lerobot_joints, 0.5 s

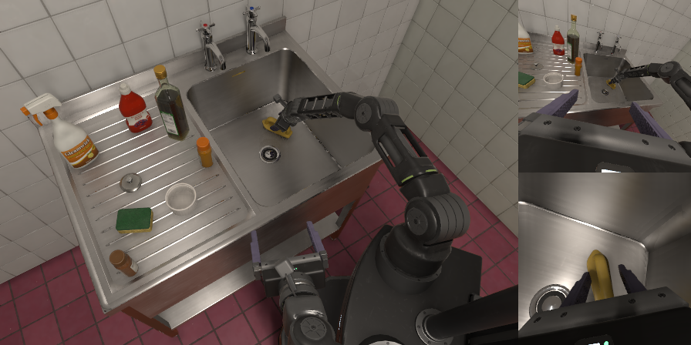R joints 51 66 13 59 -68 17 12, 585 -656 70, 40 -34 -85, -19 -94 29, 60. L joints -29 -21 -8 144 47 27 101, 376 -22 533, 40 -77 -50, -86 -50 7, 110. Torso joints 571. Camera 333 254 1265, 17 -47 -87, -93 -36 1
{"right_j1.pos": 51.1, "right_j2.pos": 66.4, "right_j3.pos": 12.6, "right_j4.pos": 59.1, "right_j5.pos": -68.2, "right_j6.pos": 17.1, "right_j7.pos": 11.6, "right_grip.pos": 54, "left_j1.pos": -28.9, "left_j2.pos": -21.4, "left_j3.pos": -8.3, "left_j4.pos": 144.4, "left_j5.pos": 46.7, "left_j6.pos": 27.1, "left_j7.pos": 100.8, "left_grip.pos": 100, "t1.pos": 570.7}

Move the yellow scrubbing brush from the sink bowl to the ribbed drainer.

{"right_j1.pos": 50.4, "right_j2.pos": 66.5, "right_j3.pos": 11.2, "right_j4.pos": 59.2, "right_j5.pos": -68.9, "right_j6.pos": 16.2, "right_j7.pos": 13.3, "right_grip.pos": 18, "left_j1.pos": -28.9, "left_j2.pos": -21.4, "left_j3.pos": -8.3, "left_j4.pos": 144.4, "left_j5.pos": 46.7, "left_j6.pos": 27.1, "left_j7.pos": 100.7, "left_grip.pos": 100, "t1.pos": 570.6}
